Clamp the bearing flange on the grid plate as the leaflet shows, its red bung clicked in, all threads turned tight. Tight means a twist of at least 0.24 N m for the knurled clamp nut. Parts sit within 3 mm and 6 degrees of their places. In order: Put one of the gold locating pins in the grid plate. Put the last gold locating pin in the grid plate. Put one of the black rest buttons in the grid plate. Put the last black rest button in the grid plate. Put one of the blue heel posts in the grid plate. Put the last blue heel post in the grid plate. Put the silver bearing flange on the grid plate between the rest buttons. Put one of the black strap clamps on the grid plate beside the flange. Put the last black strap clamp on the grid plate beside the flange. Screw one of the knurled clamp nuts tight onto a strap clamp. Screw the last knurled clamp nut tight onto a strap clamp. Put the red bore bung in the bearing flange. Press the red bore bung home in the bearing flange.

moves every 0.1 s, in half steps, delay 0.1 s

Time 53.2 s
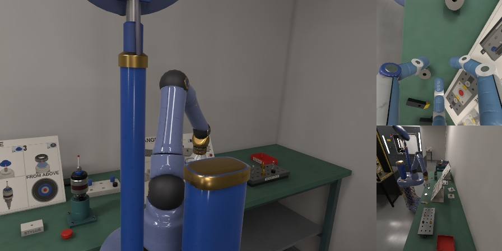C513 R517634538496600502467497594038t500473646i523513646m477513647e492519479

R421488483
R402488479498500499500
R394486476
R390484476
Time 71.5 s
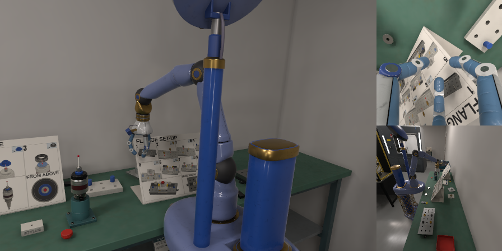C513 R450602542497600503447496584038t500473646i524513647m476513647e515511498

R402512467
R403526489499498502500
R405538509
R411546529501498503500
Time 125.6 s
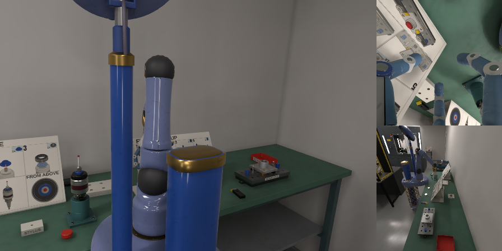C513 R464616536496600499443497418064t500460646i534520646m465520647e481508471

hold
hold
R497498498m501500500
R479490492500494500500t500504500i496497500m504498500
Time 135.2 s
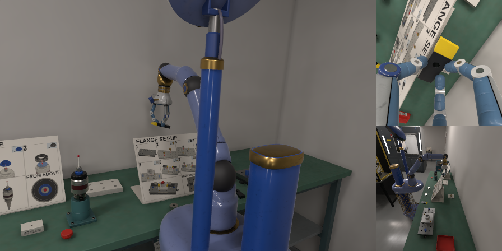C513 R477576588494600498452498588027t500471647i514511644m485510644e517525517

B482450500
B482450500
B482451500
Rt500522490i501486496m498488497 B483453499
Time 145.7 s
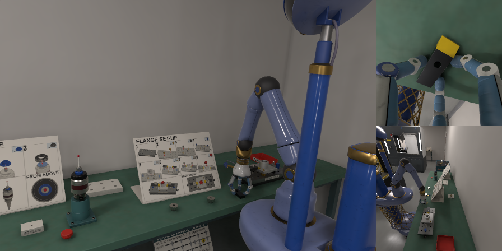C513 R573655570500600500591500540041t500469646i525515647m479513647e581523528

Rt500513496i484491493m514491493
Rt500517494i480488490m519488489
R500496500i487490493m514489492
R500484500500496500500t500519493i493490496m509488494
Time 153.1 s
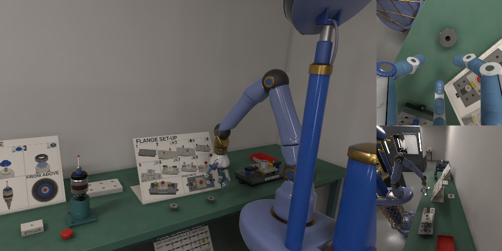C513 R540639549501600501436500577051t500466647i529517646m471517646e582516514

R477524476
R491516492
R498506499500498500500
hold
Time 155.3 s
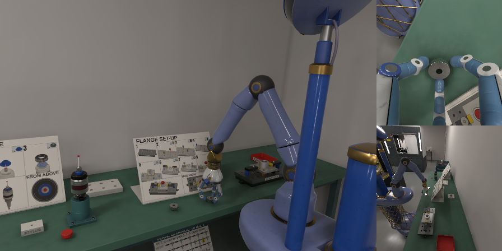C513 R536652545500600500435500576039t500474647i524514646m476514646e573522520

Rt500505500i497498500m503498500
Rt500501500i497498500m503498500
Ri497498500m499500500
Rt500499500i497498501
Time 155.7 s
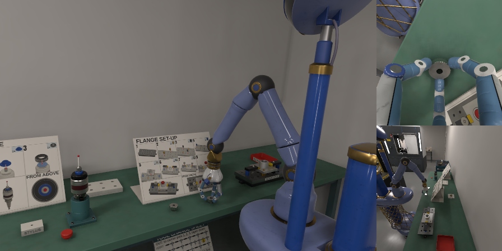C513 R536652545500600500435500576033t500477647i520512647m476514647e573522520

Rt500502500i500501500m501499500
Rt500513495i487493494m515491494
Rt500520491i478487487m524486488
R500498500t500521489i475485484m526485485
R502484501500498500500t500522488i474484483m527484483
R505468503500492500500m528484483
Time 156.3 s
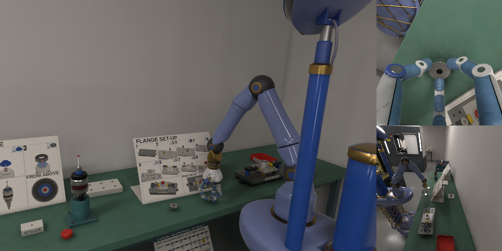C513 R536652545500600500435500576028t500480646i519511646m479513646e574521519

R518460516500484500500i474485483
R535460534500476500500t500523487i472484481m529482481
R551456551500466500500t500526485i469482477m532480477
R561450560500460500500t500528483i466480474m535479474
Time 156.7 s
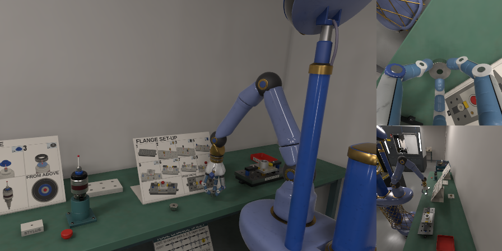C513 R542643550499600500425499566028t500480646i519511646m479513646e584517518

R565446562500460500500i465480473m535478473
R567448563501458498500t500528483
R567452566501456498500
R569458567501458498500
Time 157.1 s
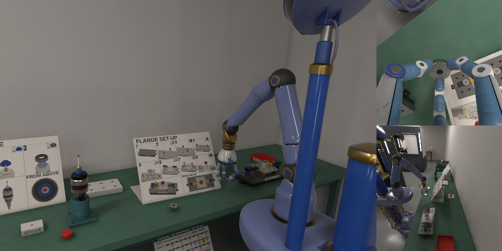C513 R556632564499600500408499538028t500480646i518511645m479513646e595514517

R572468569501458498500
R576476571501456498500e534506524
R576486571501458498500
R576492574501458498500
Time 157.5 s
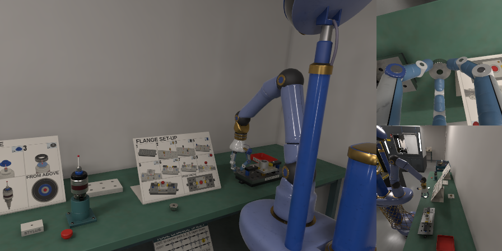C513 R572625580499600500400499507028t500480646i518511645m479513646e602515522

R575498573501458498500
R575500573501458498500
R576500574501458498500i466480474m536479473
R575500573503458499500
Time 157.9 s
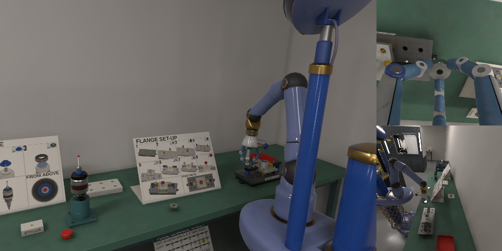C513 R589625596500600499403499474028t500480646i518511645m479513646e609520531

R576500571503458499500
R576498571503458499500
R575498573503458499500
R575500573500458500500
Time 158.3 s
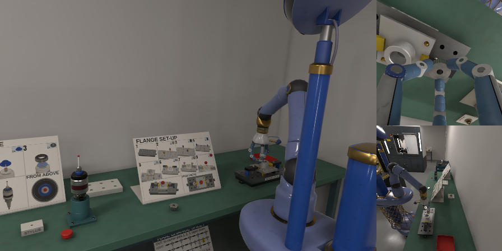C513 R606625612500600499417499445028t500480646i518511645m479513646e618528541

R576500571501460498500
R576500571503460499500
R569500567503460499500
R561502560503464499500
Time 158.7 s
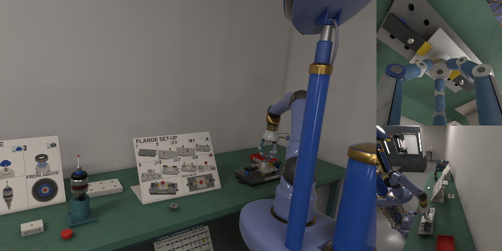C513 R623625628499600499438499422028t500480646i518511645m479513646e626542552

R539512539503474499500
R519520519503482499500
R505512508501490498500
hold
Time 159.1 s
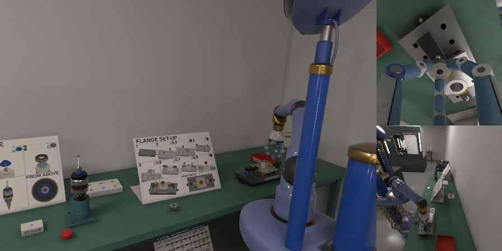C513 R630628635500600499454499411028t500480646i519511645m479513646e628549556

hold
hold
hold
R502506501502500501500t500529482i465479473m537478471
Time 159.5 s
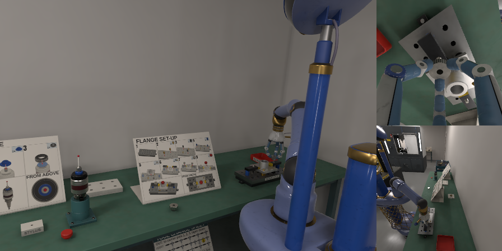C513 R630628636500600499454499411028t500480646i519511645m479513646e628549556

R503512502502500504500i465479472m538478470
R502514501
R500512500500504500500
R500508500500524500500
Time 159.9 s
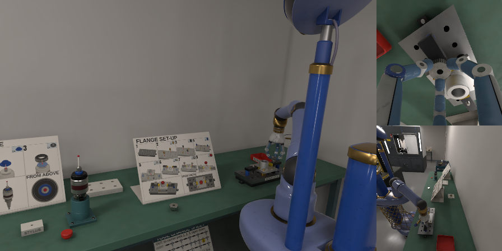C513 R631631636498600500454499411028t500480646i519511645m480513646e629550556

R501502498499548502500
R501502498499574502500
R499502497499592502500
R500502496499600502500i463481472m536476470
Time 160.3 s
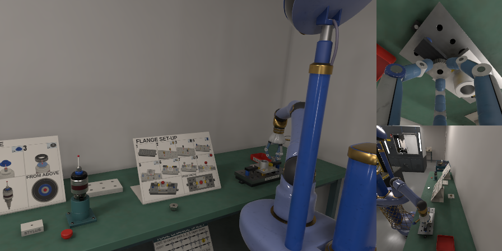C513 R631631636498600501420499440028t500480645i519510645m481514645e627549556

R500502496499602502500
R499502497499602502500
R499504497499600502500
R499504497499600502500
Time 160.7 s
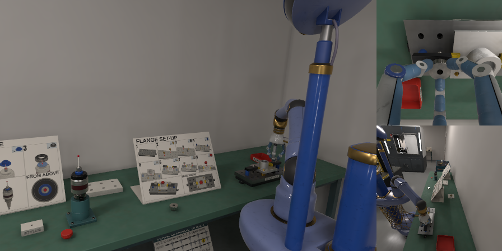C513 R631631635499600502401498513028t500480645i519511645m480513646e623546556

R499502497499602502500
R498502499499602502500
R498504499499602502500
R498504499499600502500
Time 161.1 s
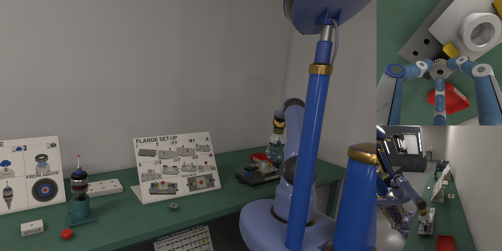C513 R630631635499600502438498579028t500481645i519511645m480513646e618546556

R498504499499600502500
R498504499497602501500
R498504499497600501500
R498504499500600500500
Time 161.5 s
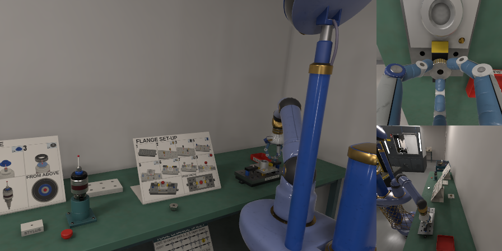C513 R630631635501600501511499599028t500481645i519511645m480514645e613546558

R498504499500600500500t501529483i463481473
R500504500499602502500
R500504500499602502500
R500504500499602502500
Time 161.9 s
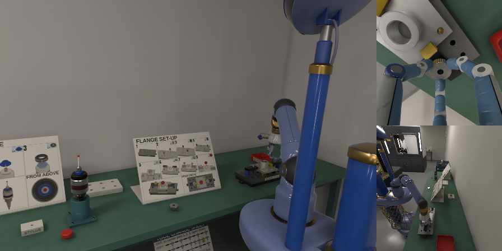C513 R630631636501600501577498563028t500481645i519511646m481514645e609548559

R500504500499600502500
R500504500499600502500t501529483i462481472m536475470
R500504500499602502500
R500504500499600502500
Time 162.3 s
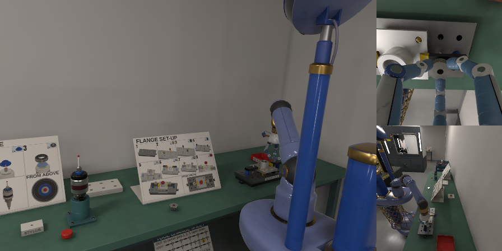C513 R630631636501600500600499491028t500481645i520511646m481514645e606550560

R501504498497602501500t501529482i462482471m535475470
R501504498497602501500
R501504498499600502500
R501504498499600502500
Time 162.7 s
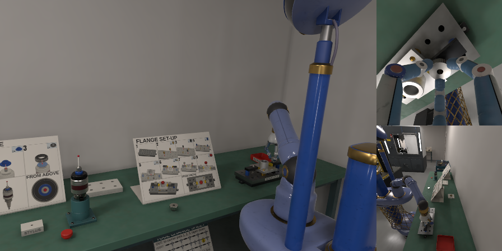C513 R630631636500600499565499424027t500480646i519511645m480513645e603553561

R501504498499598502500
R501504498499582502500
R499504497499560502500t501530482i463482473
R498504499499532502500t501530482m537477470
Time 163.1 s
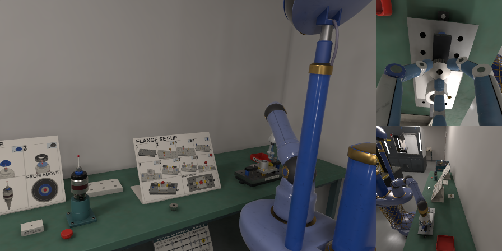C513 R631631636499600500503500400027t500480646i518511645m479512645e601554562

Rt501530482
R498504499500502500500t501530482i464481473
Rt501530482
Rt501530482
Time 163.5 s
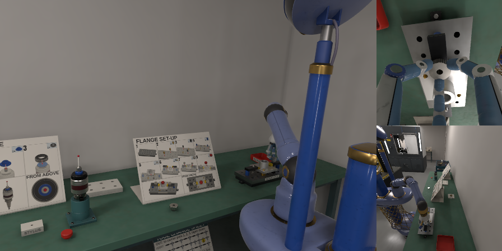C513 R631631636499600500493500400027t500480646i518511645m479512645e601554562

Rt501523488i471485482m530481480
Rt500508496i489495495m511493495
R498506499499496502500t500499500i500500501m500500501
Rt500499500i501501500m499500500
Rt500499500i501501500m499501500
R498504499500496500500t500499499i501501499m499501499
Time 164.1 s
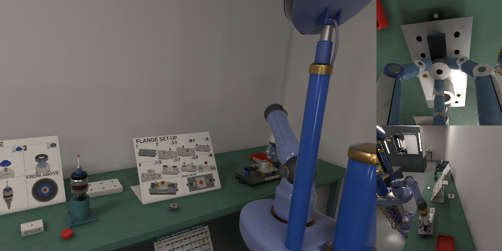C513 R630632636498600500494500400032t500477646i521512646m478513646e601554562

R498500499500492500500t500494500i504502500m496503500
R500500500500476500500t500493500i505503500m495503500
R500500500501456498500t500494501i505503501m497502501
R500498500503430499500i502501501m499500501
